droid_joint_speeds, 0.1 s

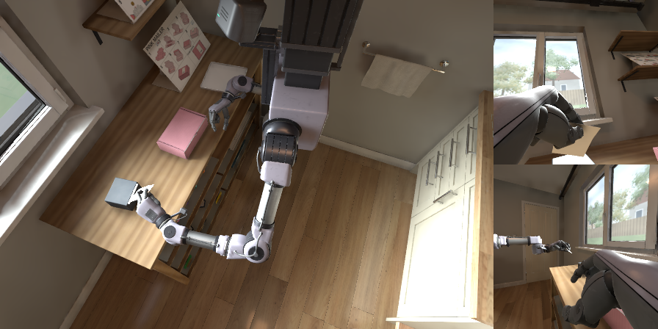R joints -17 9 134 72 -73 -17, 328 -68 153, -12 74 -67, 74 51 44, 25, tips 15 18 124, 23 74 126, 5 44 74, -11 40 66, -27 38 59. L joints -1 45 95 143 -31 -69, 545 313 189, 55 -71 -45, -63 0 -78, 0, tips 15 -42 123, 21 -52 125, 5 -58 124, -12 -43 55, -28 -40 50. Torso joints 659. Base. Camera 49 691 1286, 9 -46 -88, -99 -17 -2

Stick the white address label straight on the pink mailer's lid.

[0.05, -0.07, -0.03, -0.03, -0.05, -0.01, 0.74, 0.000, 0.000, 0.000, 0.000, 0.000, 0.000, 0.000, 0.000, 0.000, 0.000, 0.000, 0.000, 0.000, 0.000, 0.000, 0.05, 0.00, -0.04, -0.03, -0.02, 0.03, 1.00, 0.000, 0.000, 0.000, 0.000, 0.000, 0.000, 0.000, 0.000, 0.000, 0.000, 0.000, 0.000, 0.000, 0.000, 0.000, 0.000, -0.196, -0.184, 0.38]
